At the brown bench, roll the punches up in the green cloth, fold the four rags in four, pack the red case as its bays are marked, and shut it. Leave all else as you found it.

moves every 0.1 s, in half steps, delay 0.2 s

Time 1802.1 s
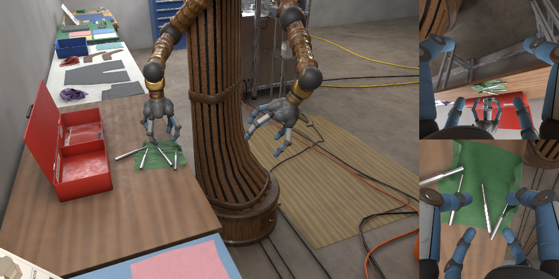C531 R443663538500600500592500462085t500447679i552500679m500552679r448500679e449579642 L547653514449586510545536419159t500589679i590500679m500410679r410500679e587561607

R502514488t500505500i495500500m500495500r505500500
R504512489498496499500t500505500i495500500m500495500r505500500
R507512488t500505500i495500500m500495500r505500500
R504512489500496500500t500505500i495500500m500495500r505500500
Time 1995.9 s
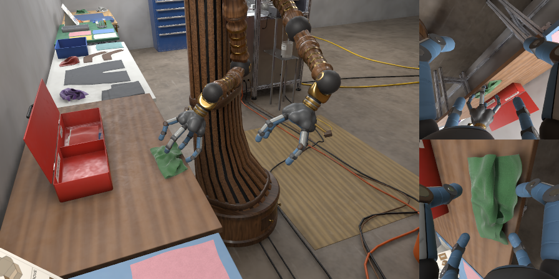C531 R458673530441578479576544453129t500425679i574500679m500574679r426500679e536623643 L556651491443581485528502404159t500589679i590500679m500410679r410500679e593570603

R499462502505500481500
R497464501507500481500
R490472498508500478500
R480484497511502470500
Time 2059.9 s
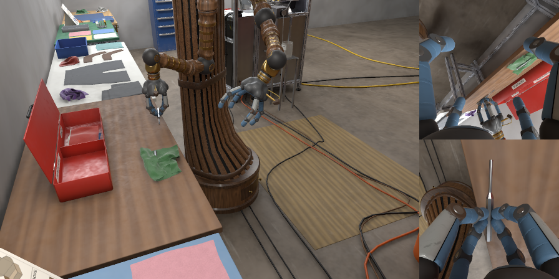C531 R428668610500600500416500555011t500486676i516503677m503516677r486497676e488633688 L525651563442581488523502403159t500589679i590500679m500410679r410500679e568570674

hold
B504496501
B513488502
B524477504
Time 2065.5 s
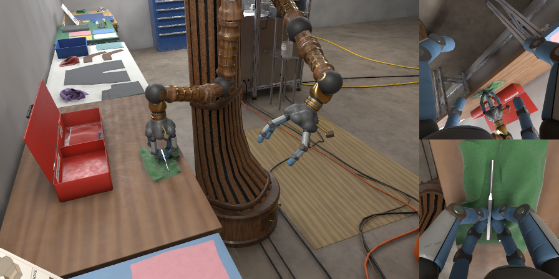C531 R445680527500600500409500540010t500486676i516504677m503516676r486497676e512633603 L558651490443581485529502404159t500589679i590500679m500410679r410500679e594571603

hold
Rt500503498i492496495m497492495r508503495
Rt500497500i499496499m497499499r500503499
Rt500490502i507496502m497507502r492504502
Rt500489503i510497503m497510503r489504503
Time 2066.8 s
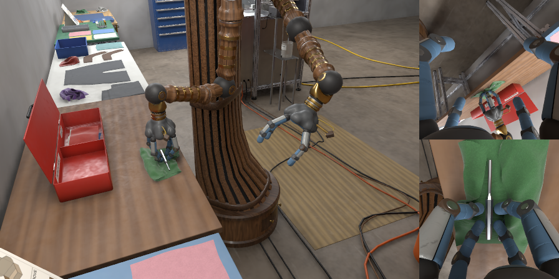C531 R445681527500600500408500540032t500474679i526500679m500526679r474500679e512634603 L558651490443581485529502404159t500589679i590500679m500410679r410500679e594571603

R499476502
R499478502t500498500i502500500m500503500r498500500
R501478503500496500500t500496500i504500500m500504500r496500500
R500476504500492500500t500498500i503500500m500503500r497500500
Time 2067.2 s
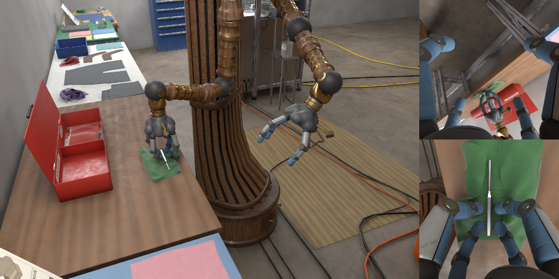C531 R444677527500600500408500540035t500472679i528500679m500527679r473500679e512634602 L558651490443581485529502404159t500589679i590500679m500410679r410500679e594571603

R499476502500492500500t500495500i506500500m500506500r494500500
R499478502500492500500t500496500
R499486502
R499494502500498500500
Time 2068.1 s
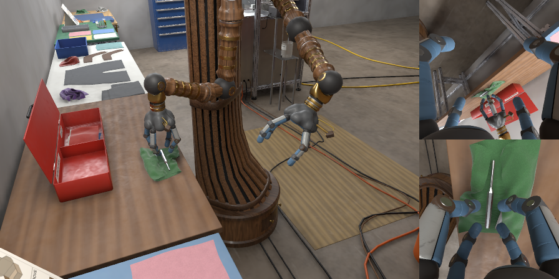C531 R445671527500600500406500534049t500466679i534500679m500535679r466500679e512634600 L558651490443581485529502404159t500589679i590500679m500410679r410500679e594571603

R494498511502464501500t500498500r498500500
R495498509502464501500t500498500i503500500m500503500r498500500
R492496510502464501500t500498500r498500500
R492496510502464501500t500498500i503500500m500503500r497500500
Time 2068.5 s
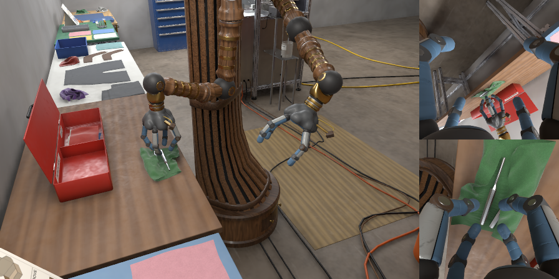C531 R443671529499600501400499510055t500463679i537500679m500537679r463500679e512634599 L558651490443581485529502404159t500589679i590500679m500410679r410500679e594571603

R492498510502464501500t500498500
R492498510502464501500t500497500i503500500m500502500r497500500
R492496510504466501500m500502500
R495496509504466501500t500497500i503500500m500503500r497500500
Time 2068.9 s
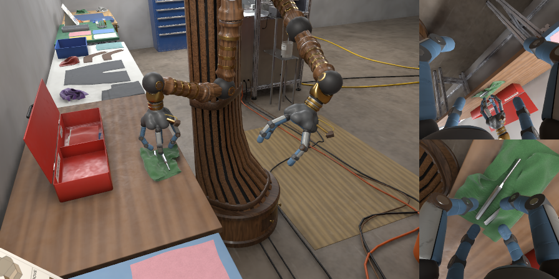C531 R442670531498600502402499482060t500460679i540500679m500540679r460500679e511634600 L558651490443581485529502404159t500589679i590500679m500410679r410500679e594571603

R495498509502464501500
R492498510502464501500t500498500i503500500m500503500r497500500
R492496510501466503500t500498500e492498510
R491498512500466504500t500497500i503500500m500503500r497500500e489498524
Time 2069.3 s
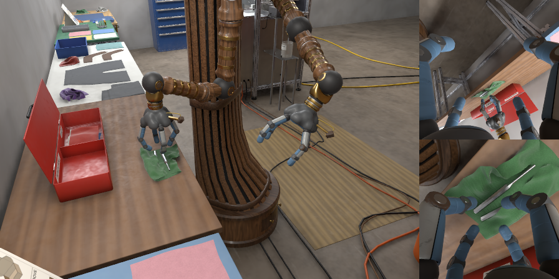C531 R440670532497600504410499456067t500457679i543500679m500543679r457500679e511634600 L558651490443581485529502404159t500589679i590500679m500410679r410500679e594571603

R490498515500466506500
R492498516498466506500t500497500i503500500m500504500r496500500
R492500516497466507500m500502500r498500500
R490500515497468507500t500497500i504500500m500504500r496500500
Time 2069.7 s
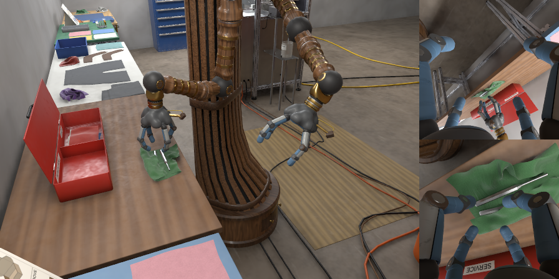C531 R438670534492600504425497434073t500454679i546500679m500546679r454500679e509633606 L558651490443581485529502404159t500589679i590500679m500410679r410500679e594571603

R491498514498470506500e496494528
R495500509499480504500t500498500m500502500r498500500e509500505
R498500506e514504490
Re513504481
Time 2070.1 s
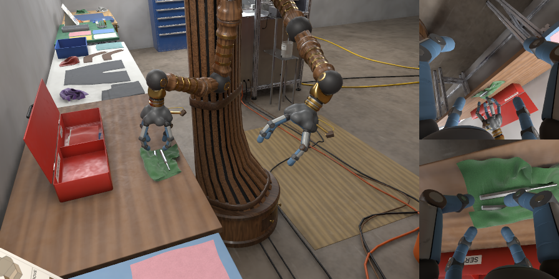C531 R436670537487599500444492417080t500451679i550500679m500550679r450500679e507632615 L558651490443581485529502404159t500589679i590500679m500410679r410500679e594570603

R499498502
R499498502500500500500t500498500i502500500m500502500r498500500e511504483
R495498507499488502500e509502499 L498496506
R491498512498474506500e500496522
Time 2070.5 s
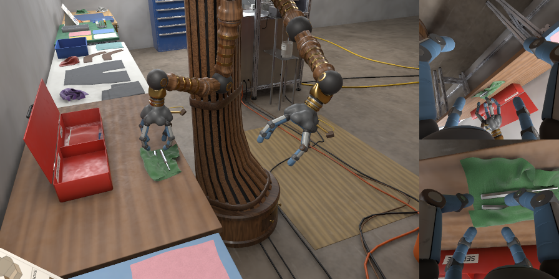C531 R436670537486599499447492416081t500450679i551500679m500550679r450500679e509632614 L558651490443581485529502404159t500589679i590500679m500410679r410500679e594570603

R489500517499466508500t500498500i502500500m500503500r497500500e501494530
R489500517499466508500m500502500r498500500e508496524
R490500515498466506500t500496500i503500500m500504500r496500500e512496519
R491498514498466506500t500498500i502500500m500501500r499500500e515496516
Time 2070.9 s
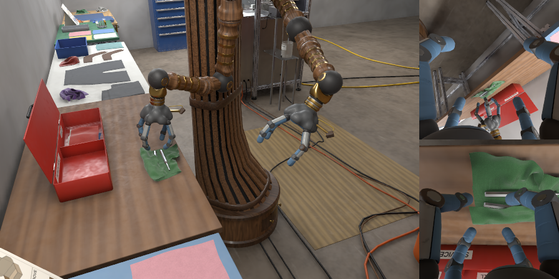C531 R435670539483598496462490408085t500447679i553500679m500553679r447500679e511632617 L558651490443581485529502404159t500589679i590500679m500410679r410500679e594570603

R490498515497466507500t500496500i504500500m500504500r496500500e517498517
R489500517499468508500t500499500i502500500m500502500r498500500e518498515
R490500515499468508500t500496500i504500500m500504500r496500500e517498511
R490498515497466507500t500499500i502500500m500502500r498500500e517498511
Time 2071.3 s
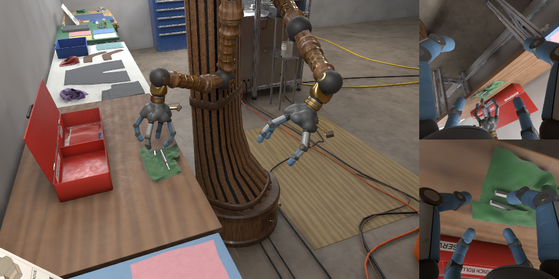C531 R432670541480597490487487402092t500444679i556500679m500556679r444500679e514631622 L558651490443581485529502404159t500589679i590500679m500410679r410500679e594570603

R489498517494466504500t500497500i504500500m500503500r496500500e520498510
R488498515490466503500t500499500i502500500r498500500e519498505
R488498515490468503500t500497500i503500500m500503500r497500500e514498507
R488498515490468503500t500498500i501500500m500502500r499500500e512498507
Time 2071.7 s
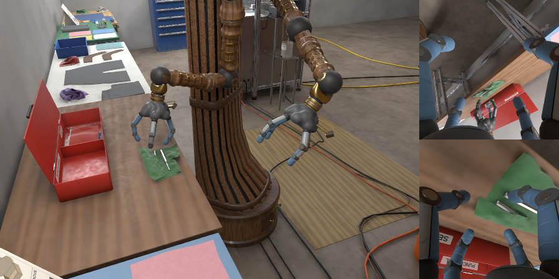C531 R430670544479596483513485402098t500441679i559500679m500559679r441500679e518630625 L558651490443581485529502404159t500589679i590500679m500410679r410500679e594570603

R488498515489466502500t500497500i503500500m500503500r497500500e508498507
R487498517489466502500i502500500m500502500r498500500e502498507
R487500517489468502500t500497500i504500500m500503500r497500500e501502498
R487498517490468503500t500498500i502500500m500502500e499502491
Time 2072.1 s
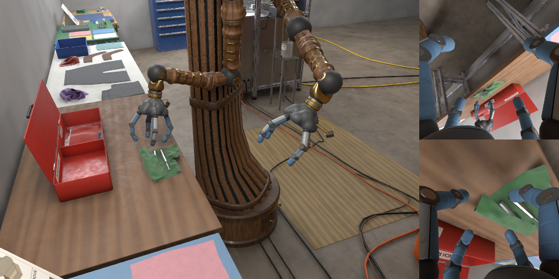C531 R428669546483594471538479410104t500438679i561500679m500562679r439500679e521629627 L558651490443581485529502404159t500589679i590500679m500410679r410500679e594570603

R488498515490466503500t500497500i503500500m500503500r497500500e493502489
R488498515489466502500t500498500e492506480
R486498514489466502500t500497500i503500500m500503500r497500500e491508473
R486500514490468503500
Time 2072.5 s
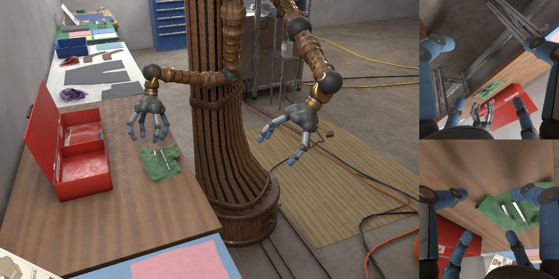C531 R426669549490591460560474425109t500436679i564500679m500564679r436500679e521630626 L558651490443581485529502404159t500589679i590500679m500410679r410500679e594570603

R489500513490468503500t500497500i503500500m500503500r497500500
R488498515491466501500
R486498516491466501500t500498500i503500500m500503500r497500500
R487500512490468503500
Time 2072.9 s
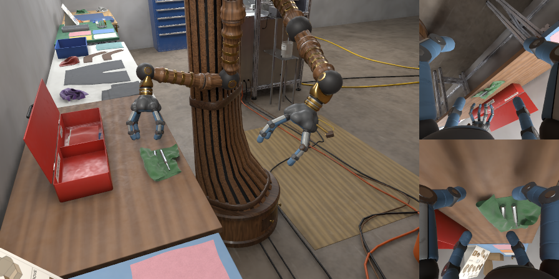C531 R424669550498588452576470442114t500433679i567500679m500567679r434500679e518631622 L558651490443581485529502404159t500589679i590500679m500410679r410500679e594570603

R493500508495480502500
hold
R500498504500500500500
hold
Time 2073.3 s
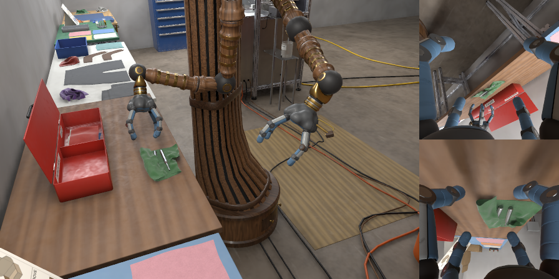C531 R421669553510584447588468465119t500431679i569500679m500569679r431500679e513632613 L558651490443581485529502404159t500589679i590500679m500410679r410500679e594570603

hold
R493498502500498500500t500501500i498500500m500498500r502500500
R491498501501494498500t500504499i495500499m500495499r505500499
R492500499501492498500t500501500i498500500m500498500r502500500
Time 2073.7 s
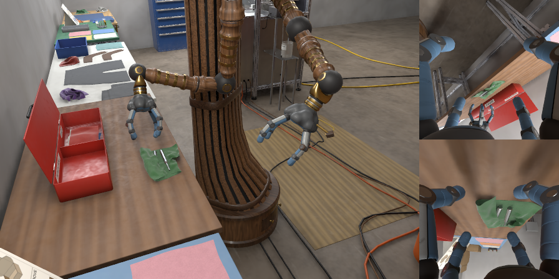C531 R422669553510584447588468465119t500431679i570500679m500569679r431500679e513632613 L558651490443581485529502404159t500589679i590500679m500410679r410500679e594570603

R496502499501492498500
R504506501499492497500e493500491
R507508505501494498500m500501500r499500500e490496539
R500504506501494498500e478492558
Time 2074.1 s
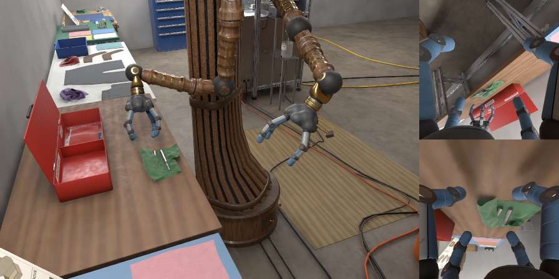C531 R420669552514584448589467470115t500432679i567500679m500567679r433500679e511633603 L558651490443581485529502404159t500589679i590500679m500410679r410500679e594570603

R489494502498492499500e466488558
R484490498e472492524
Re494502481
Re507508458
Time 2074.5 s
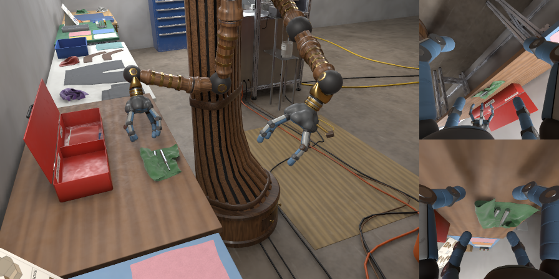C531 R420669553518584449590466475116t500432679i567500679m500568679r432500679e506632614 L558651490443581485529502404159t500589679i590500679m500410679r410500679e594570603

Re507506458
Re505504463
Re502502471
R499500502500498500500i499500500r501500500e495500492
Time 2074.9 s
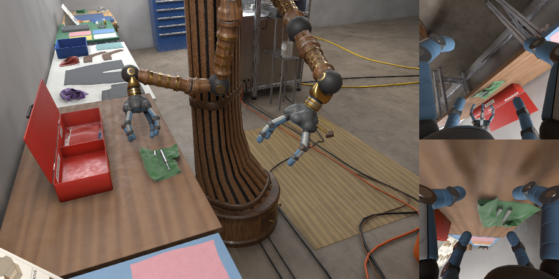C531 R419669552518584448591466475116t500432679i567500679m500568679r432500679e506633607 L558651490443581485529502404159t500589679i590500679m500410679r410500679e594570603

R492502499501488498500t500504499i494500499m500494499r506500499e465492542
R484502498501478496500t500502500i498500500m500498500r502500500e436480579
R483498500499482497500t500504500i494500500m500494500r506500500e446482552
Rt500500501i502500500m500501500r499500500e481496506
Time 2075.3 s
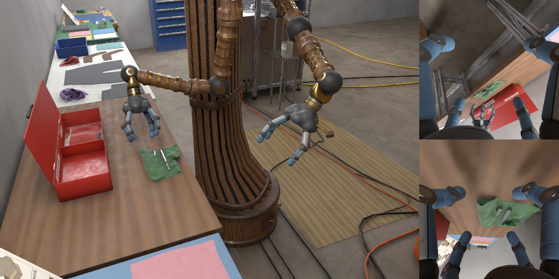C531 R419669552520584449591465479114t500433679i566500679m500567678r434500679e504632607 L558651490443581485529502404159t500589679i590500679m500410679r410500679e594570603

Ri502500500m500501500e503504482
Rt500501500i501500500m500501500r499500500e504504478
R496500500500492500500m500499500
R485502499500480496500m500500501
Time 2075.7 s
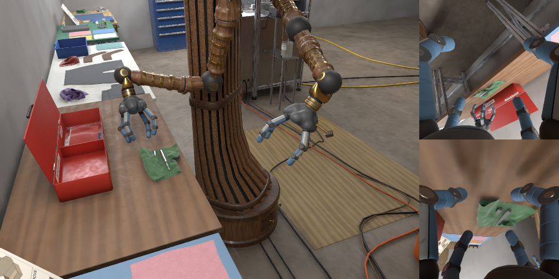C531 R417669552525583451592464486110t500435679i565500679m500565678r436500679e498631612 L557651490443581485529502404159t500589679i590500679m500410679r410500679e594570603

R475500499500472494500t500502500i498500500m500498500r502500500
R471500498498470495500t500505499i493500499m500493499r507500499e410460552
R474500497498470495500t500503500i497500500m500497500r502500500e410454546
R478500496498470495500t500502500i498500500m500498500r502500500e410450541
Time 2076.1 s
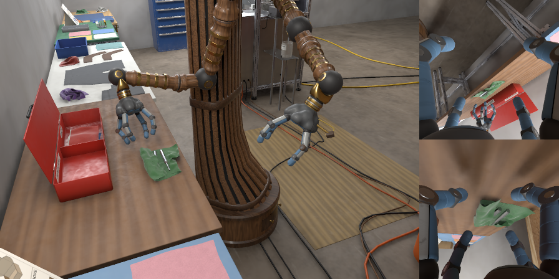C531 R415669551533583455592462498108t500436679i564500679m500564679r436500679e487627618 L558651490443581485529502404159t500589679i590500679m500410679r410500679e594570603

R484500498499480497500t500506499i493500499m500493499r507500499e433460526
R491498501498492499500t500502500i497500500m500497500r503500500
R499498502t500499501i501500501m500501501r499500501
Rt500497501r497500501
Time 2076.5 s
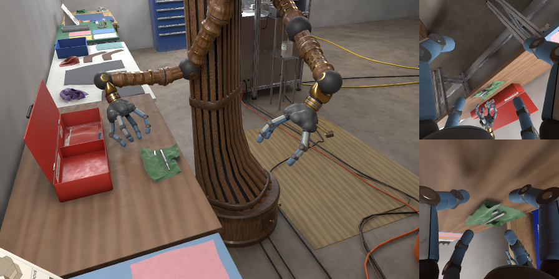C531 R410670550545581462589458517098t500441679i559500678m500559678r441500678e470617627 L557651490443581485529502404159t500589679i590500679m500410679r410500679e594570603

Rt500501500i500500501m500500501r500500501
R512498496502506505500t500503499i496500499m500496499r504500499e526516488
R531496486508514514500t500507498i490500498m500491498r509500498e569542468
R544494478510520519500t500504500i496500500m500496500r504500500e595554457
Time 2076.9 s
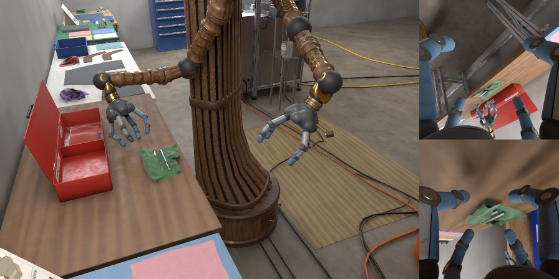C531 R410670550545581462589458518099t500441679i559500679m500559679r441500679e469617627 L558651490443581485529502404159t500589679i590500679m500410679r410500679e594570603

R550494476510522519500t500502500i496500500m500496500r503500500e599550452
R544494478511520517500t500500501i499500501m500500501r500500501
R537496482510516514500i499500500m500499500r501500500
R531496486508514514500t500504500i494500499m500494499r506500499
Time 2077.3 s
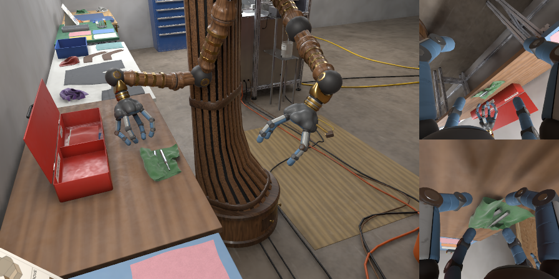C531 R417669546530588462595469503087t500446678i553500679m500553678r447500678e488627619 L558651490443581485529502404159t500589679i590500679m500410679r410500679e594570603

R522494487507514511500t500502500i497500500m500498500r502500500e558516453
R517492489505510508500t500505500i497500500m500496500r504500500e527504502
R519496494505508508500t500502500i498500500m500498500e511498538
R520498497505508508500t500506499i492500498m500492498r508500498e509496544
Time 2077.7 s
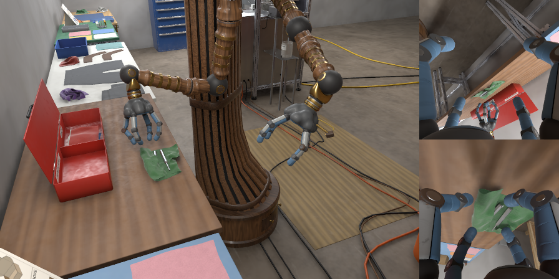C531 R423668542516592464597479490081t500449679i548500678m500549678r451500678e504632606 L558651490443581485529502404159t500589679i590500679m500410679r410500679e594570603

R519498494504508506500t500501500i499500500m500499500r500500501
R515498493501506503500t500504499i495500499m500495499r505500499e510498514
R508500496t500499500i504500501m500503501r497500501e514502492
Rt500499501m500503501e514506475
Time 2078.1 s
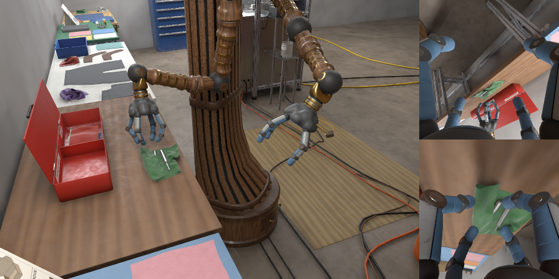C531 R427668540508594467598486483072t500453678i544500678m500545677r455500678e507632615 L558651490443581485529502404159t500589679i590500679m500410679r410500679e594571603

Rr497500501e513506471
R499498504500500500500i501500501m500501501e512506473
R510496497502506505500t500501500i499500500m500499500r501500500e510500508
R528496487508514514500t500505498i494500498m500493498r506500498e514494548
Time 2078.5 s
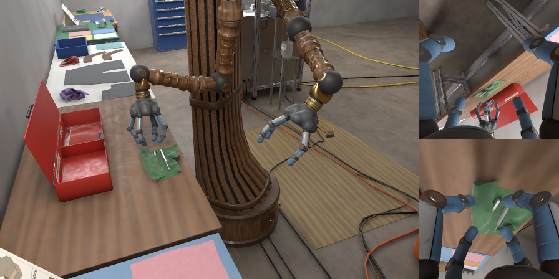C531 R428668539507594467597486482075t500453679i547500678m500547678r453500678e509632613 L558651490443581485529502404159t500589679i590500679m500410679r410500679e594570603

R545498470509518521500t500503500i498500500m500498500r502500500e522492551
R554504448509518522500t500504501i497500501m500496501r503500501e523496530
R557508434508516524500t500503501i498500501r502500501e514498514
R558510425509516527500t500505500i496500500m500496500r504500500e503500503
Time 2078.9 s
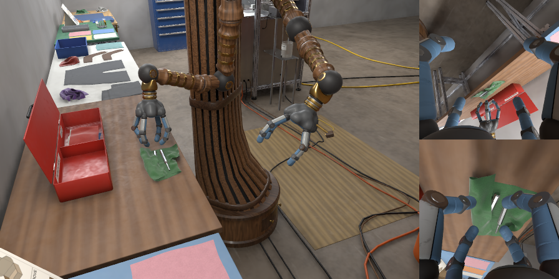C531 R433668536495596471596497473068t500456678i544500678m500543678r456500678e513631620 L558651490443581485529502404159t500589679i590500679m500410679r410500679e594570603

R560510424509516527500t500506500i495500500m500494500r505500500e496502488
R563510423509516527500t500505500i495500500r505500500e497506469
R554508437506514524500t500504500i495500500m500495500r504500500
R527502467503508514500i496500500r505500500
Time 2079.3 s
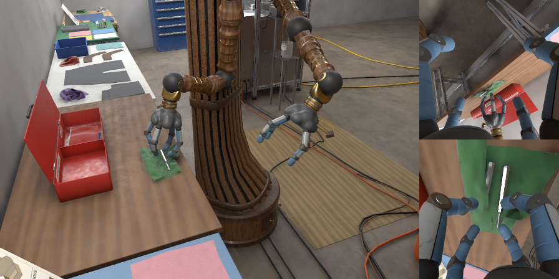C531 R444669522476595479591515462062t500460679i541500679m500541679r458500679e514631621 L558651490443581485529502404159t500589679i590500679m500410679r410500679e594570603

R507500494t500504498i496500498m500495498r504500498
Rt500501500i499500500m500499500r501500500
Ri499500500r501500500
Rt500499501i500500501r500500501
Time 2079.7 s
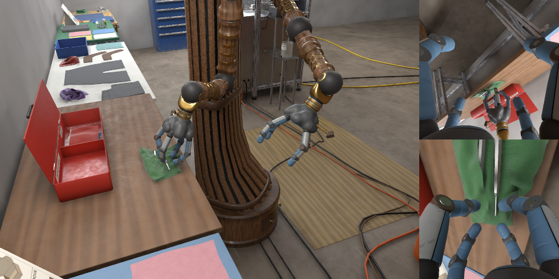C531 R452671511461591486585529456050t500466679i535500678m500535679r464500678e514632616 L558651490443581485529502404159t500589679i590500679m500410679r410500679e594570603

Rt500501500m500499500
R497506501i499500500r501500500
R498512499t500505498i494500498m500493498r506500498
R498516499t500503500i497500500m500496500r503500500
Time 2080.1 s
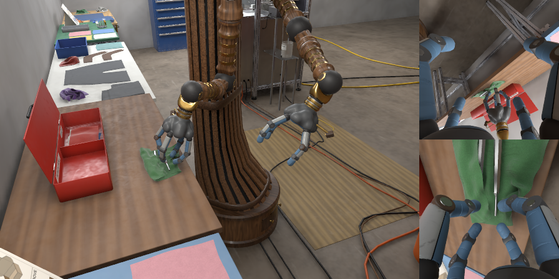C531 R452671511461591486585529456049t500466679i535500679m500535679r465500679e514632617 L558651490443581485529502404159t500589679i590500679m500410679r410500679e594570603

R497518497t500501499i498500499m500498499r502500499
R497516497t500499501i501500501m500501501r498500501
R499516497i500500501r500500501
R500514500t500503500i496500499m500495499r504500499
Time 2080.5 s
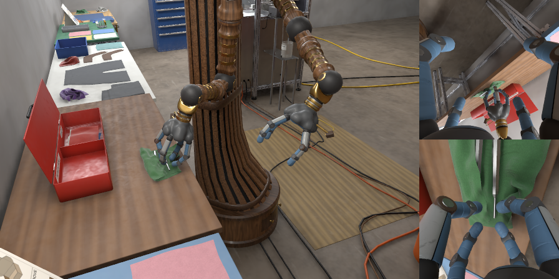C531 R452675510462591486585529456041t500469678i531500678m500530678r468500678e514632616 L558651490443581485529502404159t500589679i590500679m500410679r410500679e594570603

R499510502t500501500i499500500m500499500r500500501
R499508502r501500500
R499508502t500503499i495500498m500495498r505500498
R506506502t500501500i499500500m500499500r502500500
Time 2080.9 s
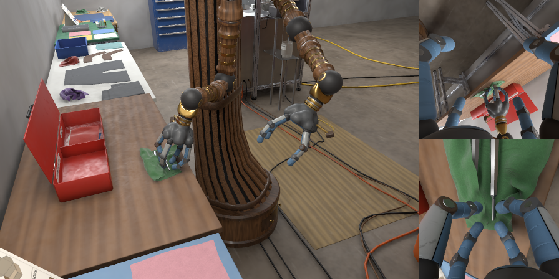C531 R452678510462591486585529456038t500471678i530500678m500529678r470500678e514632616 L558651490443581485529502404159t500589679i590500679m500410679r410500679e594570603

R514502503t500502499i496500499m500496499r504500499
R516500504t500499501i502500502m500502502r498500502
R518498504t500501500i499500500m500499500r501500500
R518498504t500499501i501500501m500502501r499500501
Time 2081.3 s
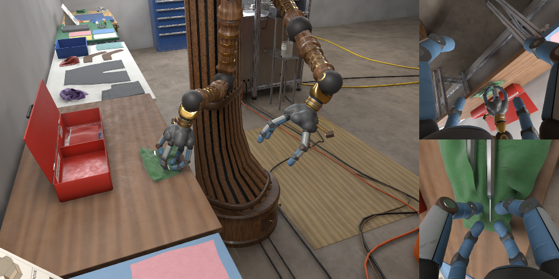C531 R453679509462591486585529456035t500472678i528500678m500527678r472500678e514632617 L558651490443581485529502404159t500589679i590500679m500410679r410500679e594570603

R516498504
R516500502
R516500502
R516498502
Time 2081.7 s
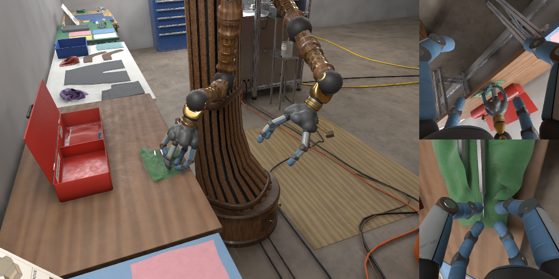C531 R457679510461591486585529456036t500471679i528500678m500527678r471500679e513631619 L558651490443581485529502404159t500589679i590500679m500410679r410500679e594570603

R516498502
R518498503
R518500503e511502493
R516500502
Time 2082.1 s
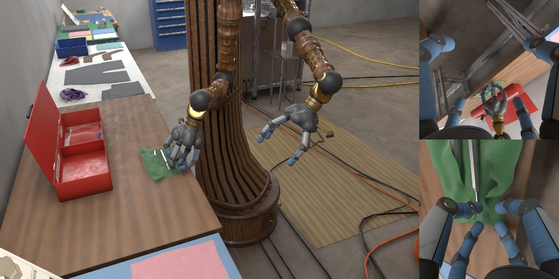C531 R461679510461591486585529456037t500471679i528500679m500528679r471500679e513631620 L558651490443581485529502404159t500589679i590500679m500410679r410500679e594570603

R515498501
R517498500m500501500
R516500502
R510500502
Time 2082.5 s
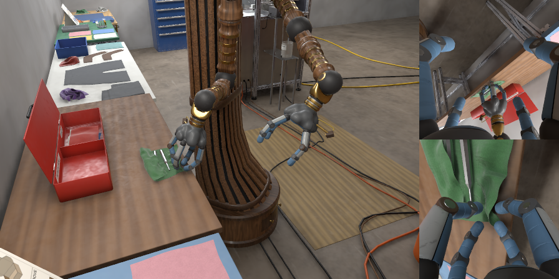C531 R465679509461591486585529456037t500471679i528500679m500528679r471500679e515631620 L558651490443581485529502404159t500589679i590500679m500410679r410500679e594570603

hold
hold
R499498504
hold
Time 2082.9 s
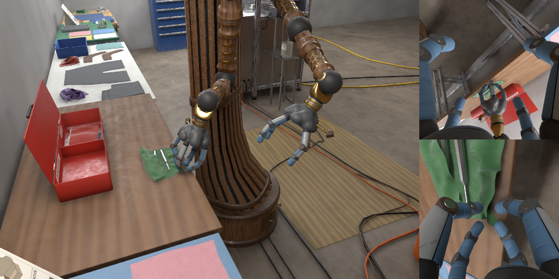C531 R467680509461591486585529456038t500471679i528500679m500529679r471500679e514631621 L558651490443581485529502404159t500589679i590500679m500410679r410500679e594570603

R503500503502500494500
R507500503505500487500
R508500501506500483500
R508500501507500481500i501500500
R508500501507500481500
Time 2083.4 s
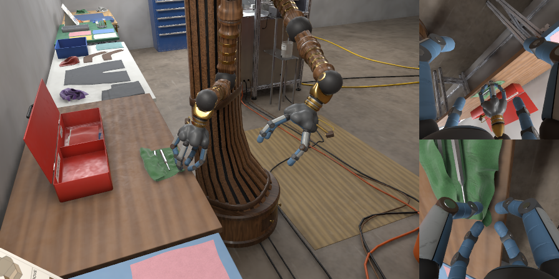C531 R468680510466593487586526456038t500471679i528500679m500529678r471500679e515631619 L558651490443581485529502404159t500589679i590500679m500410679r410500679e594570603

R508500501506500483500
R512500502503500486500
R518500504503500493500
R519500505502500494500
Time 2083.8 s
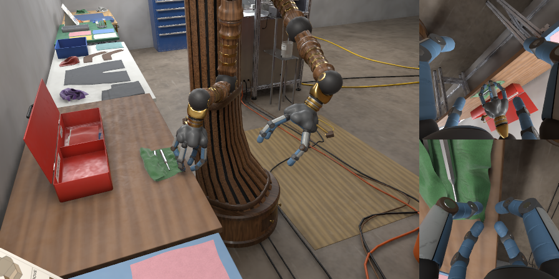C531 R471680509478597492589516458038t500471679i529500679m500529678r471500679e515633613 L558651490443581485529502404159t500589679i590500679m500410679r410500679e594570603

R519500505
R518502504501500496500
R518502504502500494500
R518500504
